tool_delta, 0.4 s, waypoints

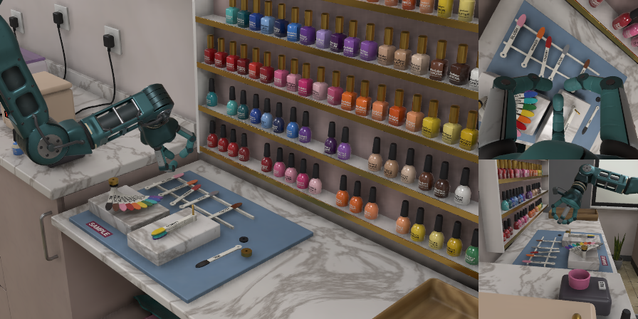R -160 756 1603, 34 88 32, 70 -1 -71, 21, tips 0 -19 136, 17 10 136, -16 9 137. Base. Camera 1709, 0 43 91, 100 1 0

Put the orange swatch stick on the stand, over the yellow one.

R572424504501444502500t500500500i500499500m500500500 B500500500
